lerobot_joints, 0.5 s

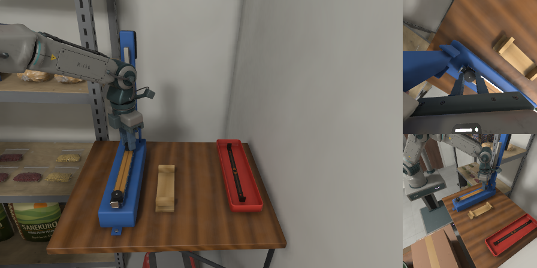R joints -34 41 14 76 -10 61 7, 514 416 88, 3 4 -100, 66 -75 -1, 25. Torso joints 469. Base. Camera 636 -306 575, 12 84 -53, 99 -10 7
{"j1.pos": -33.9, "j2.pos": 41.1, "j3.pos": 14.0, "j4.pos": 76.2, "j5.pos": -10.2, "j6.pos": 61.2, "j7.pos": 7.4, "grip.pos": 23, "t1.pos": 469.2, "forward.pos": 0.0, "left.pos": 0.0, "turn_left.pos": 0.0}

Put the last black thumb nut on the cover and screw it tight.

{"j1.pos": -25.0, "j2.pos": 44.1, "j3.pos": 28.2, "j4.pos": 74.5, "j5.pos": -18.9, "j6.pos": 64.5, "j7.pos": -40.0, "grip.pos": 36, "t1.pos": 468.8, "forward.pos": -0.2, "left.pos": 0.0, "turn_left.pos": 0.0}
